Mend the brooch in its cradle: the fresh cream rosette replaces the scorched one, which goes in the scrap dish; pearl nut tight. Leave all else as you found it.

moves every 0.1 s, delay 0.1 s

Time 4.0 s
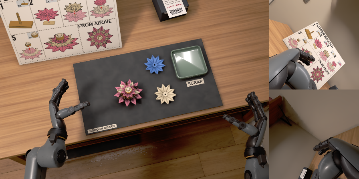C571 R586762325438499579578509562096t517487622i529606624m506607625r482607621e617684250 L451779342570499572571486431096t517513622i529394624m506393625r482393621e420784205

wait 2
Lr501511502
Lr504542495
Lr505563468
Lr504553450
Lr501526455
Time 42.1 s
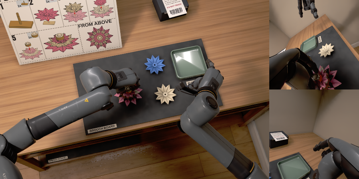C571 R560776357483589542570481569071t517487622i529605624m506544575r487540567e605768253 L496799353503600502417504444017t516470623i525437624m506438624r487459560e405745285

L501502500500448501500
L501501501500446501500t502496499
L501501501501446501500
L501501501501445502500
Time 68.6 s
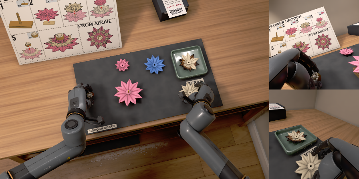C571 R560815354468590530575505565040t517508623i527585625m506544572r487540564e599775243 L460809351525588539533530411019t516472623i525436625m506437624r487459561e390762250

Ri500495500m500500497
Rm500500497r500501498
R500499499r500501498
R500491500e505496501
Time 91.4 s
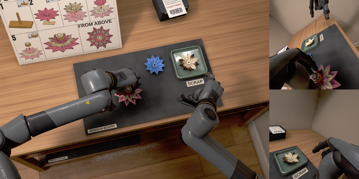C571 R562785350484590542571481567058t516496624i528597625m506544575r487540566e608766245 L496799354502600502420503440030t517477623i526430625m506430624r487460565e403737288

L502499500500450500500
L502499501501447500500
L502499501501445501500
L501500501500445501500e546522509
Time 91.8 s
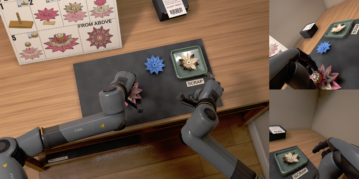C571 R562785350484590542571481567058t516496624i528597625m506544575r487540566e608766245 L496799354501600504483504401031t517477623i526430625m506429624r487460567e409752284

L501500501500446501500e549511513
L500499501500452502500
L500498501500461502500t500498500i500502500m500502500
L500500499500477501500t500496500i500504500m500504500
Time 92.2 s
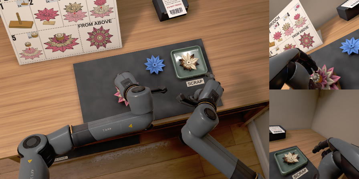C571 R562785350484590542571481567058t516496624i528597625m506544575r487540566e608766245 L496799354499600503556503417031t517477623i526430625m506429624r487460567e429758288

Li500504500
L499501500t500496500i500505500m500504500
L499500500500500501500t500497500i500504500m500504500
L500500500t500497500
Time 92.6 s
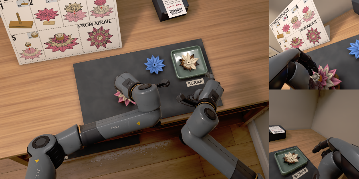C571 R562785350484590542571481567058t516496624i528597625m506544575r487540566e608766245 L496799354498600503566504425022t517473623i525435625m506434624r487460567e436760288

Lt500499500i500501500m500499500
L500500500500503500500t500495499i500502499m500500499r500500498
L500500500500516500500t501491498i500504499m500502499r500500497e481495501
L499501500500531500500
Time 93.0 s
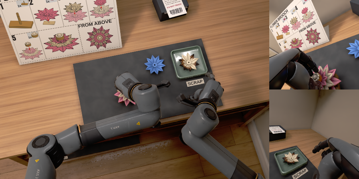C571 R562785350484589542571481567058t516496624i528597625m506544575r487540566e608766245 L497799354497600503562504422019t517471623i525436624m506435623r487460566e436760288

L498501499500544499500t501492498i500505499m500504500r500500497
L498501499500552499500t501492498i500506498r500500497e448484491
L498501499500554499500m500504499
L499502500500554499500r500500497e459474493
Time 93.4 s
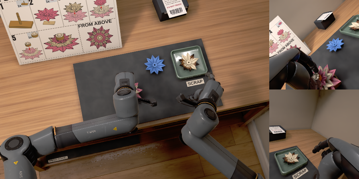C571 R562785350484589542571481567058t516496624i528597625m506544575r487540566e608766245 L497799354499600504498504400016t517470623i525437624m506437624r487460562e417755287

L499502500500553499500i500505499
L498502500500552499500
L498502501500546499500m500502499r500499498
L498501501500538499500
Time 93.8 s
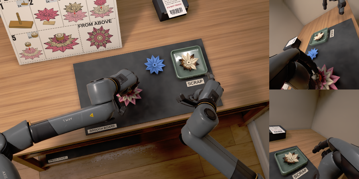C571 R562785350484589542571481567058t516496624i528597625m506544575r487540566e608766245 L496799353502600503428504431016t517470623i525437624m506437623r487460559e404741286

L498501502500535500500
L498502503500535500500t500492498r500499499
L499501502499536500500
L500501501499537500500e526517510
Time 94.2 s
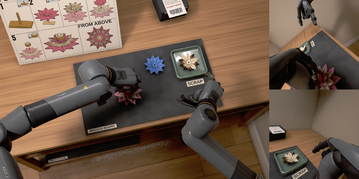C571 R562785350484589542571481567058t516496624i528597625m506544575r487540566e608766245 L496799354503600502402504479016t517470623i525437624m506437623r487458558e406731292

L500502501499543500500
L500502500499550500500
L501501500499549500500t500494499i500505499
L501501500499541500500t500495499i500504499m500502500
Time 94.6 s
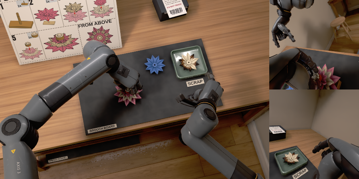C571 R562785350485589542571481567058t516496624i528597625m506544575r487540566e608766245 L496799354504600499411504545016t517469623i525437624m506437623r487458557e422736297

L501501500500525500500t500498500i500502500m500501500
L500500500500510501500t500500499i500499500m500499500
Lt500501500i500499500
L500500500500499500500t500501500i500498500m500498500
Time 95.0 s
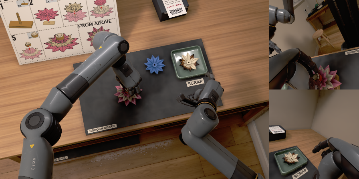C571 R562785350484589542571481567058t516496624i528597625m506544575r487540566e608766245 L496799354503600497429504570018t517470623i525436625m506436624r487458557e437734301

L501500500500487500500t500502500i500498500m500497500
L500500500500472500500t500504500i500495500m500495500
L498500499500459500500t500504500m500497500e445505485
L498500499500450500500m500498500r500500501
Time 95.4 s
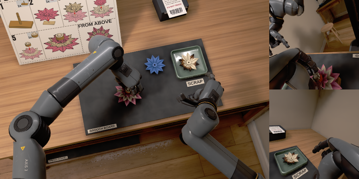C571 R562785350484590542571481567058t516496624i528597625m506544575r487540566e608766245 L496799354503600498412503547025t517473623i525432625m506432624r487458557e429736299

L499500498500452499500t500502500m500499500r500501505e452494482
L501500499500458499500t500502500i500499500m500498501
L502500499500461499500r500501506
L502500498500462499500r500501505e481509485
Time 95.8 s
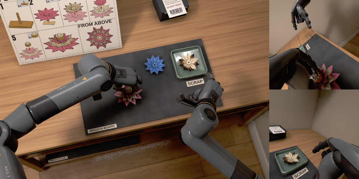C571 R562785350484589542571481568058t516496624i528597625m506544575r487540566e608766245 L496799354503600500402503479029t517476623i526430625m506431624r487459562e409734292

L501500498501463499500m500499500
L500500499501461500500
L501500500501456500500r500500501
L502500500501449500500
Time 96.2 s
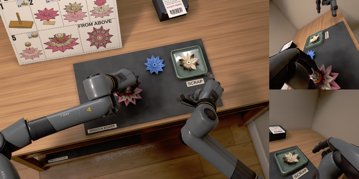C571 R561785350484590542571481567058t516496624i528597625m506544575r487540566e608766245 L496799353502600502430503428031t517477623i526430625m506429624r487460566e403740287

L502499501501446500500
L502499501501445500500
L501500501500445501500e546522508
L500500501500447502500e549511513
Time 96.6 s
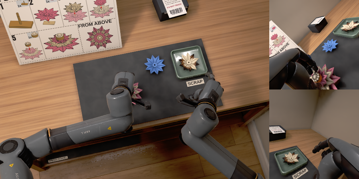C571 R562785350484590542571481567058t516496624i528597625m506544575r487540566e608766245 L497799354501600504504504400031t517477623i526430625m506429624r487460566e414755285

L501499501500452502500
L501499501500462502500t500498500i500503500m500502500
L500499500500478502500t500496500i499505500m500505500
L499500500501492501500i499505500
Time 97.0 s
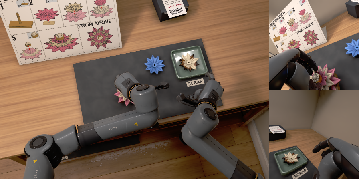C571 R562785350484590542571481567058t516496624i528597625m506544575r487540566e608766245 L497799354498600503564504423029t517476623i526431625m506430624r487460566e434760288

Lt500497500i500505500m500505500
Lt500497500m500504500
Lt500499500i500501500m500500499
Lt500495499i500502499m500501499r500500498
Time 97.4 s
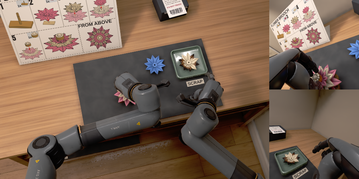C571 R562785350484589542571481567058t516496624i528597625m506544575r487540566e608766245 L496799354497600504566505425021t517473623i525436625m506436624r487460566e436760288

L500500500499503500500t500496499r500500497
L500500499500516500500t500498499i500501499m500500501e482495501
L499501499500531500500t500497500i500503500m500501501r500500497
L498501499500544500500m500502500r500500497
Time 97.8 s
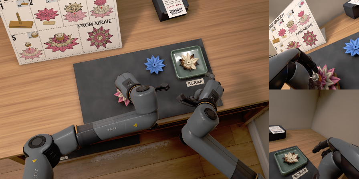C571 R562785350484589542571481567058t516496624i528597625m506544575r487540566e608766245 L497799354497600504552505415019t517472623i525436624m506436624r487460564e433759288

L498501499500551499500t501495499e449483492
L499501499500553499500t501494499i500503499r500500497
L499501499500555499500t501493498i500504498m500502499
L499501500500554499500t500493498r500499497
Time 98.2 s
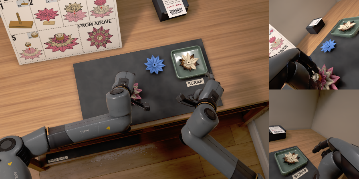C571 R562785350484589542571481567058t516496624i528597625m506544575r487540566e608766245 L497799354500600504478504403018t517471623i525437625m506437624r487460560e413753286

L498501500499552499500t500492498i500505499m500503499
L498501501499546499500t500491498m500504499r500499498e489461511
L498500502500539499500t500492498i500506499r500499499
L498500502500537499500
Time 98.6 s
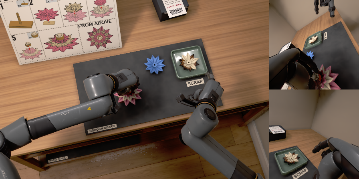C571 R562785350484589542571481567058t516496624i528597625m506544575r487540566e608766245 L496800353503600502418503443017t517471623i525437625m506437624r487459558e403738287

L498501502500536500500
L499501502500537500500
L500501501499539500500e528517510
L500501500499545500500
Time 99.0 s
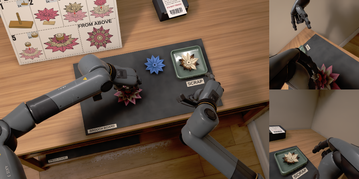C571 R562785350484589542571481567058t516496624i528597625m506544575r487540566e608766245 L496799354503600501400503495017t517470623i525437625m506437624r487458557e409732293

L500501500499550500500
L501501500499547500500
L501501499499539500500t501494499i500504499m500502499r500499499
L501500499499522500500t500498500i500501500m500501500r500499500
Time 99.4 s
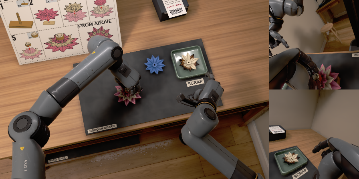C571 R562785350484590542571481567058t516496624i528597625m506544575r487540566e608766245 L496799354504600498420504560017t517470623i525437625m506437624r487458557e429736299

Lt500501500i500499500m500499500r500501500
L500500500500502501500t500501500i500498500m500498500r500501501
L500499500500498500500t500502500i500498500m500498500
L500499500500484500500t500502500i500498500m500497500
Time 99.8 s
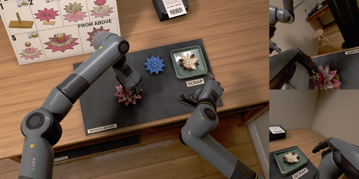C571 R562785350484590542571481567058t516496624i528597625m506544575r487540566e608766245 L496799354503600497429504570020t517472623i525435625m506436624r487458557e438735301

L500500500500469500500t500504500i501494500m500495500r500500501e456504491
L498500499500457500500m500495500r500501505
L498501499500450500500t500503500r500502506
L499500498500452499500r500501506
